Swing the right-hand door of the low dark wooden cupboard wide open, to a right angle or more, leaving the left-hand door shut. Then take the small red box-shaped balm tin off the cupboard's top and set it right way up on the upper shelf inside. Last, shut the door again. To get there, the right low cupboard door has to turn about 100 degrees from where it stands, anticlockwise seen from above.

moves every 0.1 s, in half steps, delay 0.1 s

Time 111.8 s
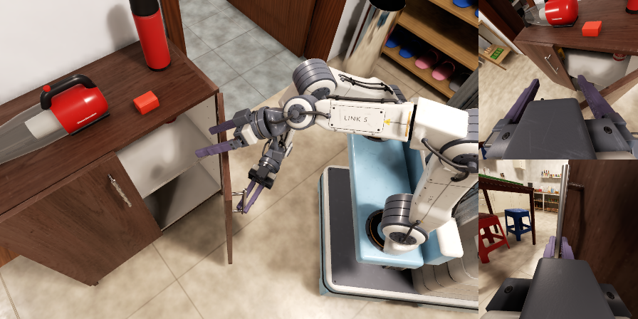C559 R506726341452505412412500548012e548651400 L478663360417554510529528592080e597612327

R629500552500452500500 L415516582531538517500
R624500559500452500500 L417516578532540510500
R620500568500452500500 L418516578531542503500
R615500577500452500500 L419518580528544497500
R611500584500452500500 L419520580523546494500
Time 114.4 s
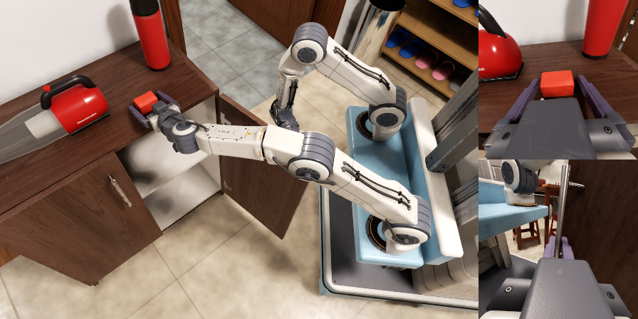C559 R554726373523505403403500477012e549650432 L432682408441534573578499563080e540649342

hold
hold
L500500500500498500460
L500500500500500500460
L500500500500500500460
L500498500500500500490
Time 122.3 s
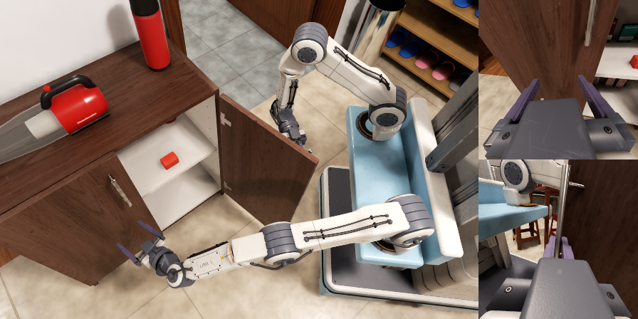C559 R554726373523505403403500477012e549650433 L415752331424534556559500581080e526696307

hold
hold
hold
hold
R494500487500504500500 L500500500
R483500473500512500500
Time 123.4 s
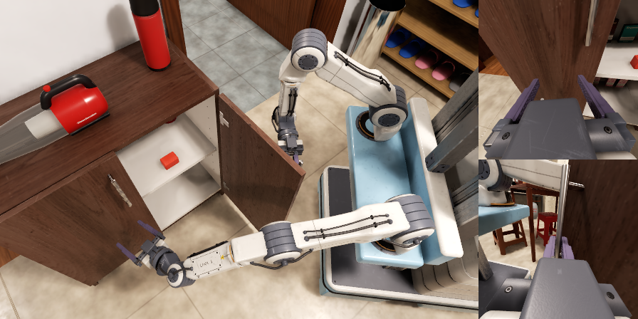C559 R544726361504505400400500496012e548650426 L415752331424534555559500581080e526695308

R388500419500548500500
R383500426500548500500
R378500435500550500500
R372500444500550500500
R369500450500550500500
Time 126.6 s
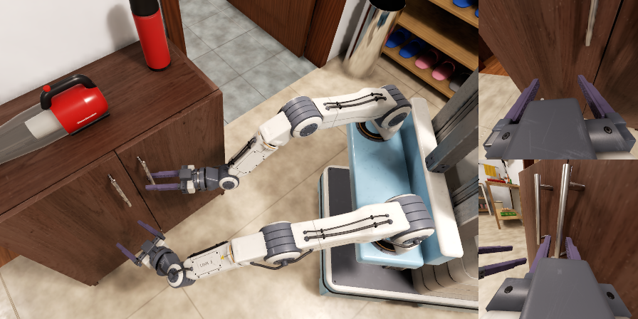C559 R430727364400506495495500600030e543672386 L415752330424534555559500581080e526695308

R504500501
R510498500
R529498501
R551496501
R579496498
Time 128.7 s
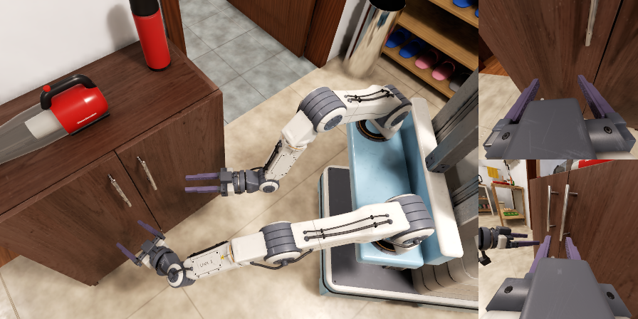C559 R461725362400505496496500600030e552656380 L415752331424534555559500581080e526695308

done
